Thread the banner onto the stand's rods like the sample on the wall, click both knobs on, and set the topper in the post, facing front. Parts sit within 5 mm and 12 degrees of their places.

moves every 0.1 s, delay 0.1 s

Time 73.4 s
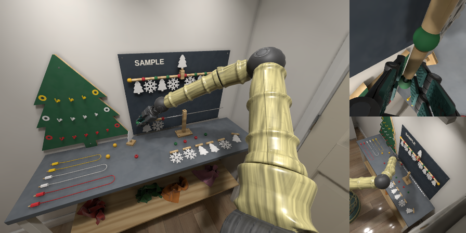C530 R447619436435569530525557422022e580521374 E459531

R513500504
R516500505
R514500504500500500518
R507500502e512510500
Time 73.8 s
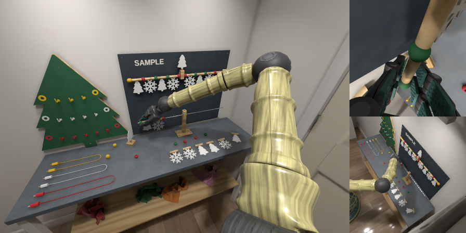C530 R453620437435569530525557422028e587526373 E459531

Re505505501
hold
hold
R500499499
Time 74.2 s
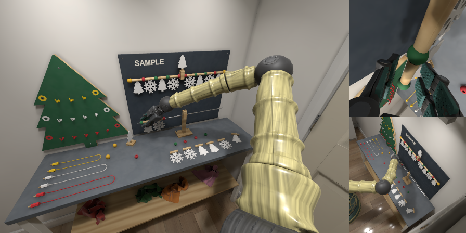C530 R453620438435569530525557422040e589528374 E459531

hold
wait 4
R499499499
hold
hold
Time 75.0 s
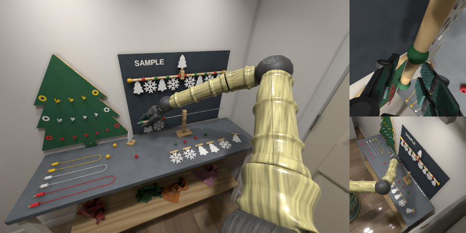C530 R453620438435569530525557422040e589527374 E459531

hold
R500495497
R502491493
R507486486499500498500
R512483480497501496487
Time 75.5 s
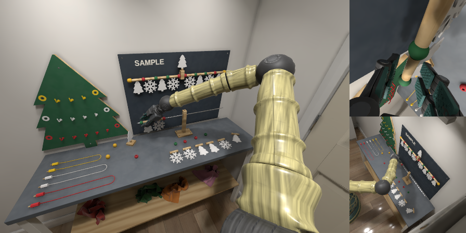C530 R454617435435570530525557422040e591526371 E459531

R521487474493502491500
R529495469490502486500e518494487
R537508470487502483500
R542521473484503480500
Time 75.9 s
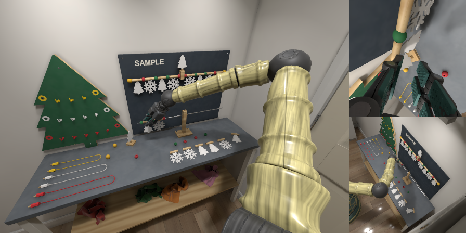C530 R465613424447582523530543415027e598523366 E459531

R544531479483503478500
R545537482483503477500e487496505
R546540484483503477500e482498508
R544541486484503477500e477498511
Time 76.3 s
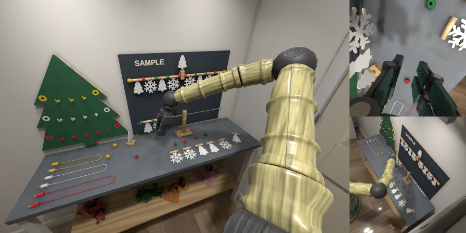C530 R484628415476597502534510407027e595521367 E459531

R537540489486503480500
R528537493488502484500
R517533498491501488500
R508527502495501493500
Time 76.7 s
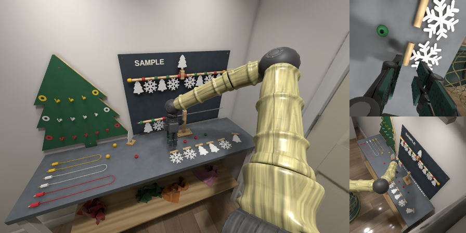C530 R499644410502598482530483406027e584522373 E459531

R503519502498501496500
R500511501
R499504500e498505503
R500500500500500500500
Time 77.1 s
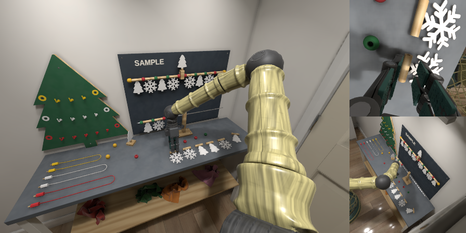C530 R500652411507597479528478407027e580524376 E459531

hold
hold
R499500499
R498501499500499500500
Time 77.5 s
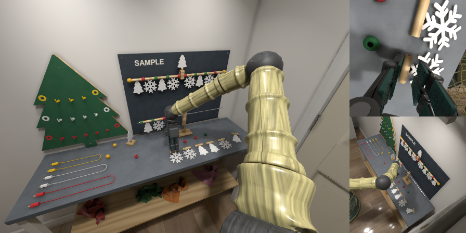C530 R500652411506597479528478407027e580525376 E459531

R498501499500498500500
R498502499500498500500
R498502499500498500500
R498503499
